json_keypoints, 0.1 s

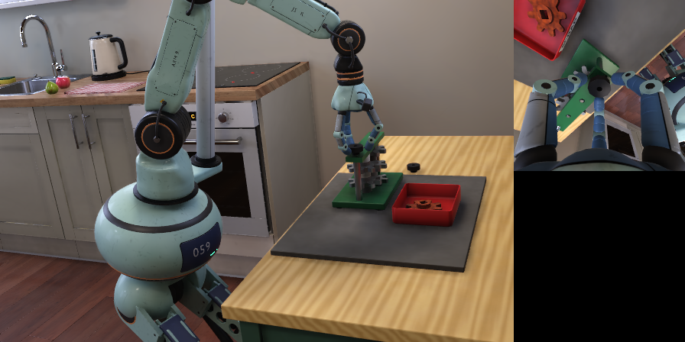R 367 220 170, 0 0 -100, -94 -34 0, 42, tips 0 -29 146, 25 14 146, -25 14 146. Base. Camera 1054 -973 587, -61 73 -31, 79 60 -12
{"arm": {"points": [367.5, 219.6, 290.3, 396.6, 230.3, 170.3, 338.1, 208.8, 170.3], "thumb": [0.0, -29.1, 146.4], "index": [25.3, 14.4, 146.4], "middle": [-25.5, 14.4, 146.5]}, "base": [0.0, 0.0, 0.000]}

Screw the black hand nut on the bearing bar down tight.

{"arm": {"points": [367.5, 219.4, 290.4, 396.5, 230.6, 170.4, 338.3, 208.1, 170.4], "thumb": [0.0, -29.2, 146.4], "index": [25.3, 14.5, 146.3], "middle": [-25.6, 14.4, 146.4]}}
